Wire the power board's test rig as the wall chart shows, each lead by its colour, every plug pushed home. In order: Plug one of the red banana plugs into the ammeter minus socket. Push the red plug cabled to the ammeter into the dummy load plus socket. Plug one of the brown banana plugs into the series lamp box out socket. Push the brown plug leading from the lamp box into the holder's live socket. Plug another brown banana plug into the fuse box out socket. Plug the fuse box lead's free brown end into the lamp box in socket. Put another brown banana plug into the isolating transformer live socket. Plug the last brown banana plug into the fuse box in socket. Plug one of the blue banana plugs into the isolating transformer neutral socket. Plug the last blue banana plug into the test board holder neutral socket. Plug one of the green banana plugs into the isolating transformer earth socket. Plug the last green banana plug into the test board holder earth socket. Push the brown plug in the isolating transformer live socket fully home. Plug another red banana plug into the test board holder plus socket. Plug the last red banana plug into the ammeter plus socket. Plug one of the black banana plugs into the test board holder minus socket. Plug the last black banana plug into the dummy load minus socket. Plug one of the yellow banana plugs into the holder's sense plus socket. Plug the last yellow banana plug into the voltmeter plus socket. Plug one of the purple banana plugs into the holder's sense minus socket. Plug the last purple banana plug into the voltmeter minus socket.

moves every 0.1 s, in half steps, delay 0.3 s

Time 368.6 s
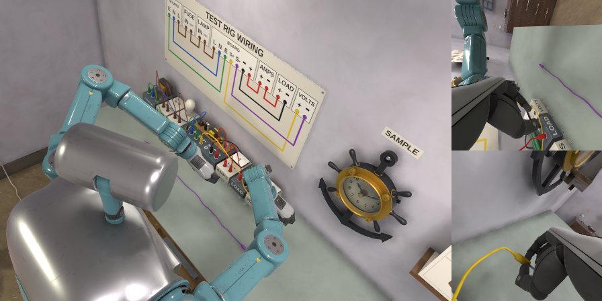C547 R582761417511599506583494444002t518534606i519557608m507545565e552705357 L519743446542583537434500575010t515471624i516435625m506457574e422675471

R483484502529478501500
R481482502531476501500
R483482502531476499500 L505494497501498502500
R483484504529476499500 L514486493501494504500
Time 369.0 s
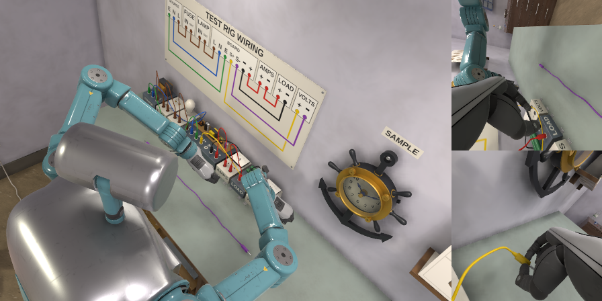C547 R579759418510598519588500453002t518534606i519557608m507545565e558706350 L519743446542583537434500575013t515473624i515434625m506456575e422675471

R483486504529476501500 L530470485501488506500
R483484504531476501500 L552452474502480511500
R485484502531476501500e522504446 L566438467501476515500e594448480
R485486502531476499500 L573430462500474516500
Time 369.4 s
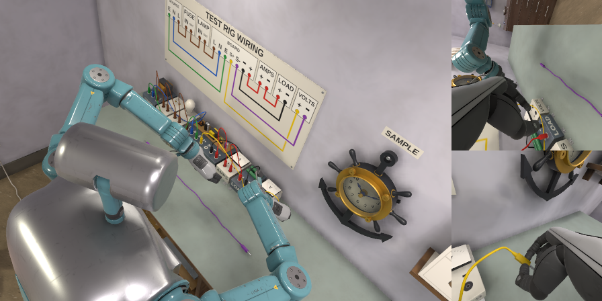C547 R575755420505591542595508470002t518534606i519557608m507545565e565708338 L521741445539584539432498573013t515473624i515434625m506456575e424674471

R484484504531476499500 L566438465497478514500
R483486504531476499500 L555452470491488504500
R484486504529476499500 L540472479485498492500
R484486506529476499500 L528488486479508485500
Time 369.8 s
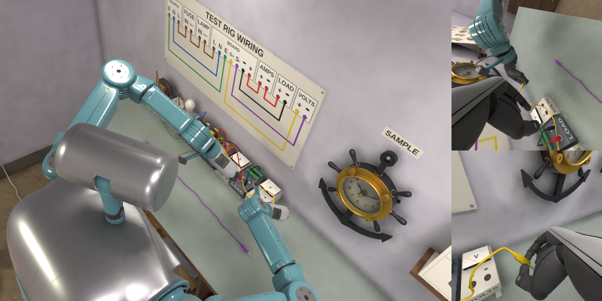C547 R572751421496579561599513490002t518534606i519557608m507545565e569710326 L534728438523587544421490560013t515473624i515434625m506456575e442665467

R484484506531476501500 L521498491476514480500
R484486506531476501500 L520502493475516477500
R486486505531476499500 L520502493475516475500
R484486504531476499500e496512464 L520502493473514477500
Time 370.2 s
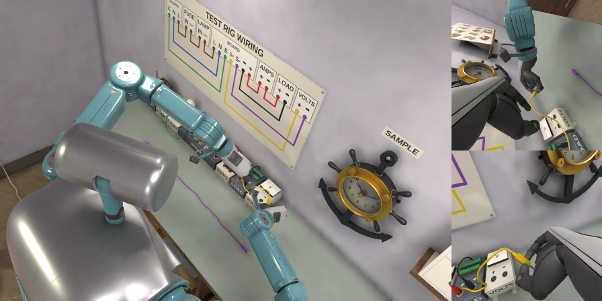C547 R568747423485564575599512510002t518534606i519557608m507545565e570713316 L542723433528590533421502561013t515473624i515434625m506456575e448663464

R484486506531476499500t501502499m500500499 L518502492475514477500
R485486509531476499500 L520504493475514477500
R488488507527478500500 L525510490479514478500
R491492504518484500500 L530518489483510484500
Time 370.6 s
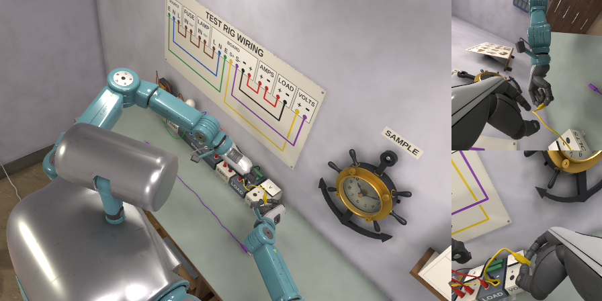C547 R564743425471546584595507530002t517534606i519557608m507545565e570716307 L547723431545588511430527566013t515473624i515434625m506456575e444672468

R493494502512490501500 L534528486490506489500
L534534486
L530534489
L524528494e526518488
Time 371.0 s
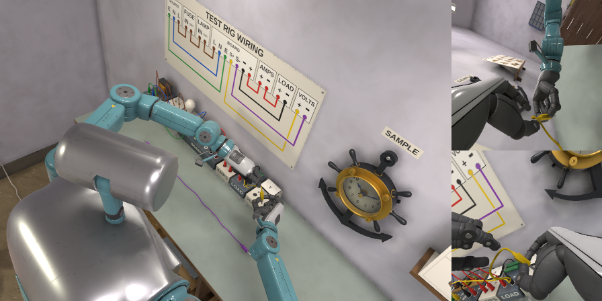C547 R561740426459532585590501543002t518534606i519557608m507545564e568720303 L553726428557582495441545566013t515473624i515434625m506456575e444687468

L517522496e519514490
L511516498e510512494
L506510499e505508497
Le502502499
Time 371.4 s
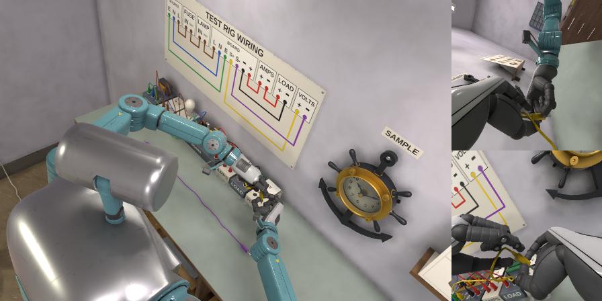C547 R561740426458531585590501544002t518534606i519557608m507545564e567721303 L559732426558581494442546567013t515473624i515434625m506456575e450695465

hold
hold
hold
L502502500498504510500t500495500i500504500
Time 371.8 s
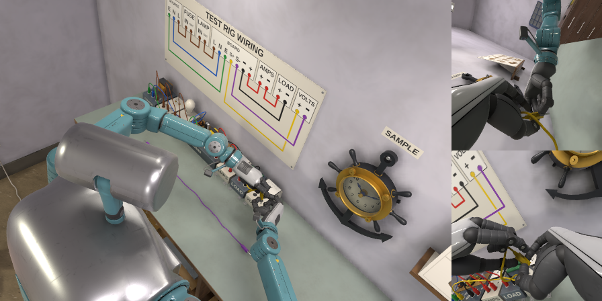C547 R561740426458531585590501544002t518534606i519557608m507545564e567721303 L561734426558581494442546567013t515473624i515434625m506456574e452696464

L506502501496506516500
L504502499497506512500i500504500
Lt500496500i501504500
L500500500i501504500
Lt500499500i500504500
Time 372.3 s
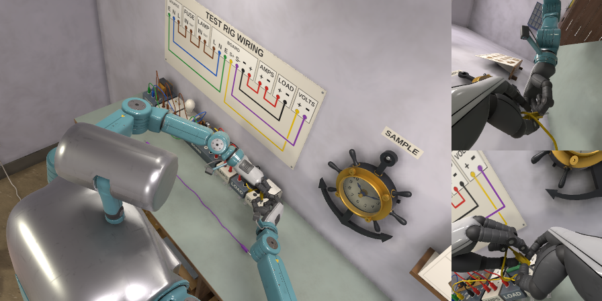C547 R561740426458531585590501544002t519534606i519557608m507545564e567721303 L561734426553584492441544567008t515469624i515436625m506456574e453696464

Lt500502500i500504500
Li500504500
Lt500501500i501504500
Li501505500
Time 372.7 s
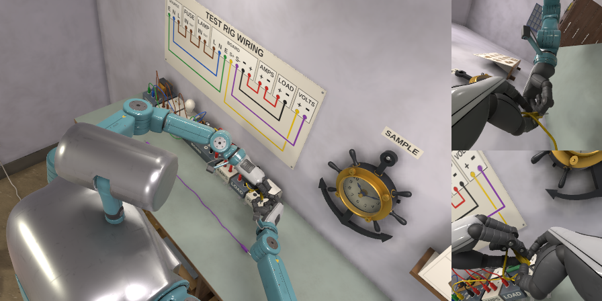C547 R561740426458531585590501544002t519534606i519557608m507545564e567721303 L561734426551585491441543568003t515467624i516441625m506456574e454696463

Lt500496499i500503499
Lt501490498i501508497m500500498
Lt501485496i502512495m500500497
Lt501485496i502513495m500500497
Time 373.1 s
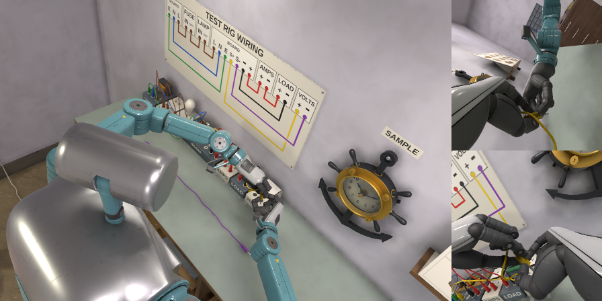C547 R561740426458531585590501544002t519534606i519557608m507545564e567721303 L561734426551585491441543568004t515469624i516444626m506456574e454696463

Lm500500497
Ri500497498 Lm500500497
Rt500501499i500499499 Lm500500497
Rt500499500i500501500 Lm500500497
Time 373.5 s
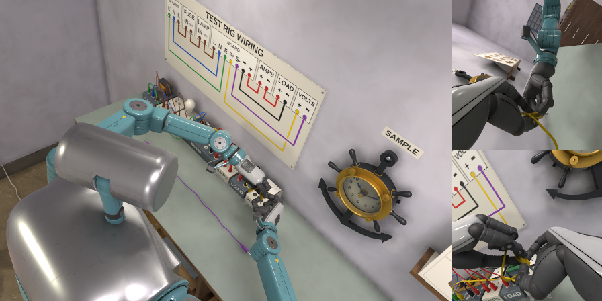C547 R561740426458531585590501544002t519534606i519557608m507545564e567721303 L561734426551585491441543568001t515466624i516445625m506456571e454696463

hold
Rt500498500i500501500 Lm500500497
Rt500497500i500502500
Rt500495500i500505499m500500501
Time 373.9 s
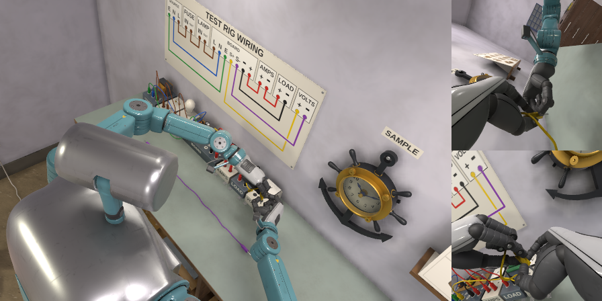C547 R561740426458531585590501544003t519534606i518558608m507545564e567721303 L561734426551585491441543568001t515466624i516445625m506456568e454696463

Rt499494500i499509499m500499505 Lm500499498
Rt499497500i499506499m500500506
Ri499503500m500500506
Rm499500505
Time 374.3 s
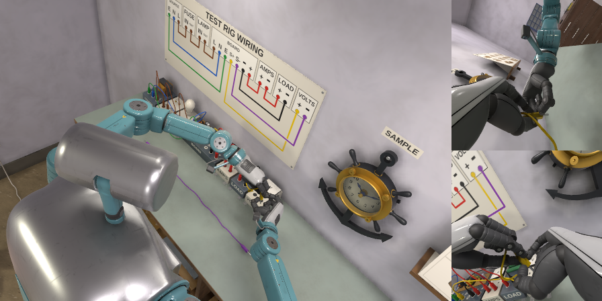C547 R561740426458531585590501544008t519530606i519561608m507545564e567721303 L561734426551585491441543568001t515466624i516445625m506456565e454697463

hold
Rm500500502
Rm500500501
Rm500500501
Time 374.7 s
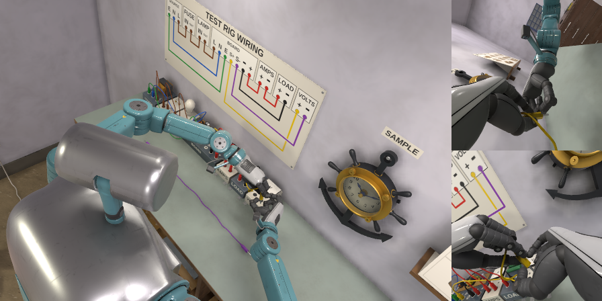C547 R561740426458531585590501544014t518527606i517567608m506544572e567721303 L561734426551585491441543568001t515466624i516445625m506455563e454697463

R502500499
R503498497
R507496489 L500500500501500502500
R512494478 L500502502
R521500464497504497500 L496508507508502502500
R532510452491508496500 L493518513514502501500
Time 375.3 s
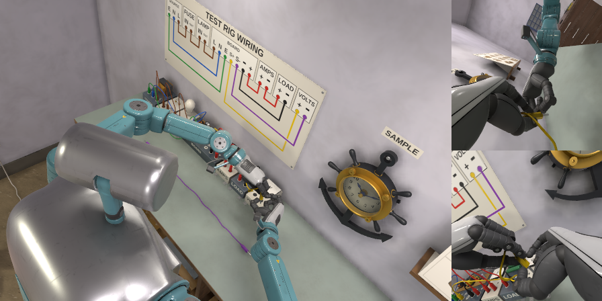C547 R561740425458531585590501544013t518527606i517567608m506544574e567721303 L561734426551585491441543568001t515466624i516445625m506455563e454697463

R540524444485514494500e508474459 L489526520522504501500
R547538442479518493500 L488534526528506503500
R543540451480518491500 L484538531532506504500e499476504
R534534461483514492500 L484540531534506504500
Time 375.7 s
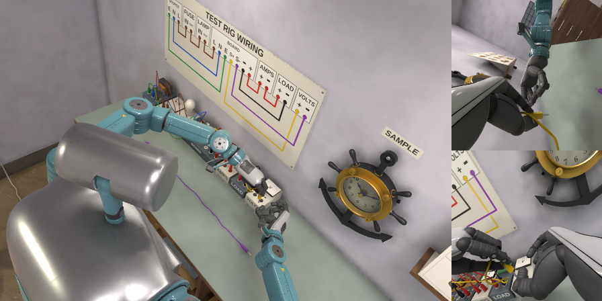C547 R567741417462536585592501540013t518527606i517567608m506544574e568718296 L560737428550587497441537572001t515466624i516445625m506455563e454695463

R520522476489510495500 L484540531534506504500
R511512488 L486542532534506504500
L494536532528504503500
L505532530520504503500
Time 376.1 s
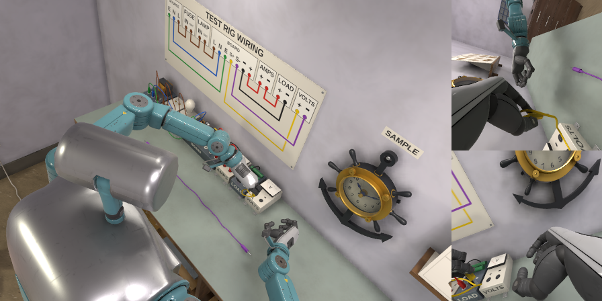C547 R575749407475549584596500529013t518527606i517567608m506544574e569714289 L557745435548586515444517581001t515466624i516445625m506455563e454691464

L516526529512502501500
L524524529
L528520528502500500500
L527516523
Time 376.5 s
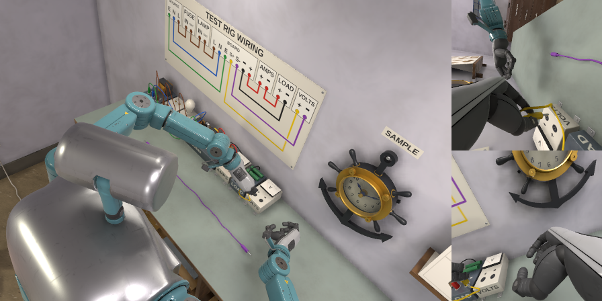C547 R576750406476550583596500528013t518527606i517567608m506544574e569714289 L556752442547583529446501584001t515466624i516445625m506455563e455690464

L522512518
L515508514
hold
hold
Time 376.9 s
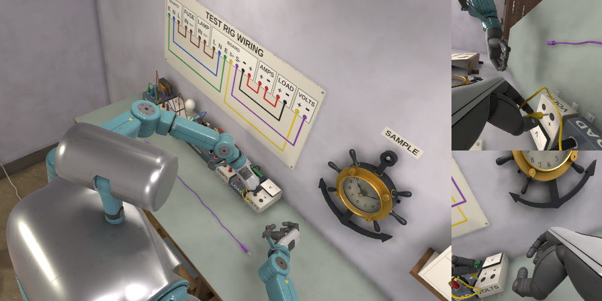C547 R576750406476550583596500528013t518527606i517567608m506544574e569714289 L562756447547583530447500585001t515466624i516445625m506455563e459696461

L500500500
hold
hold
hold
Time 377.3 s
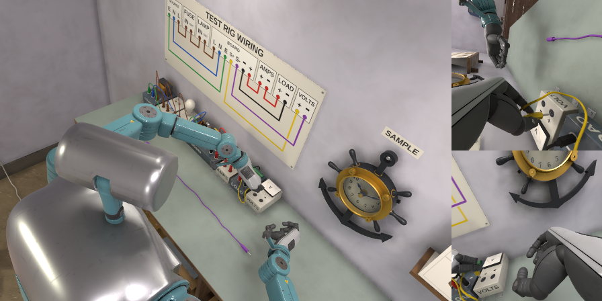C547 R576750406476550583596500528013t518527606i517567608m506544574e569714289 L563757449547583530447500584001t515466624i516445625m506455563e461698459

L500504500497500495500
L498508500494500490500
L498512500494500490500
L498512500496500491500
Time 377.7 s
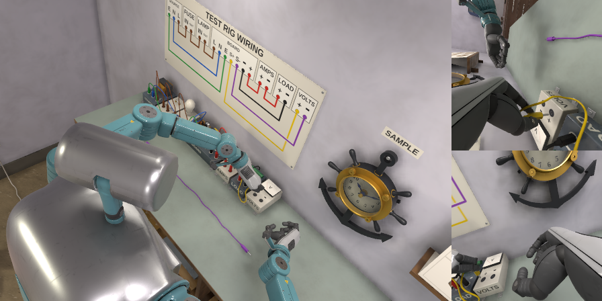C547 R576750406476550583596500528013t518527606i517567608m506544574e569714289 L563757449548583530446500584001t515466624i516445625m506455563e461698459

L500512500
L500510500
L500508500
L500508500e502498500
